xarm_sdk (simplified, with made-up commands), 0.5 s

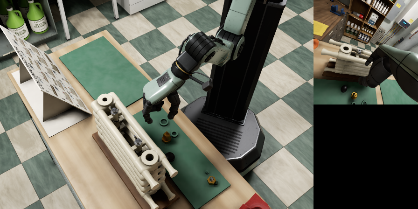R 656 -144 265, 10 5 -99, 61 -79 2, 30, tips 19 22 149, 19 90 150, 8 52 89, -13 48 79. Base. Camera 1227 77 1126, -56 -23 -79, -38 93 0
arm.set_servo_cartesian([656.5, -144.5, 265.4, 178.8, -6.7, 37.6])
arm.set_gripper_position(221)
arm.move_thumb(19.5, 22.3, 148.5)
arm.move_index(19.1, 90.4, 150.2)
arm.move_middle(8.4, 52.4, 89.4)
arm.move_ring(-13.4, 48.1, 79.4)
base.move(0.0, 0.0, 0.0)

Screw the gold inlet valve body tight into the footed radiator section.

arm.set_servo_cartesian([633.1, -142.0, 230.4, 179.2, -5.1, 59.4])
arm.move_thumb(19.0, 22.2, 148.4)
arm.move_index(18.7, 90.1, 149.7)
arm.move_middle(8.3, 52.4, 88.9)
arm.move_ring(-13.4, 48.1, 78.8)
base.move(0.1, 0.0, 0.0)
